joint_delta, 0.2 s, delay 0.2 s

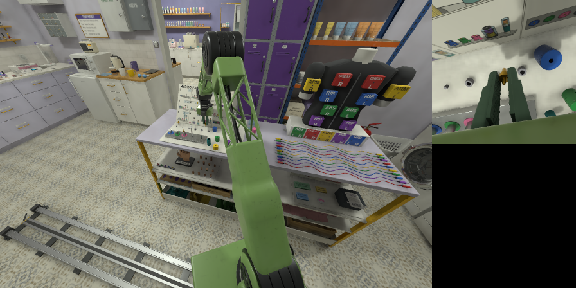R joints 0 43 88 0 49 31, 945 -5 905, 0 0 -100, -51 -86 0, 13. Torso joints 564. Base. Head -16 40. Camera 22 172 1495, 74 -21 -64, -27 -96 0

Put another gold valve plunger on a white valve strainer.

R439494482500525561498 B500500500 E500500
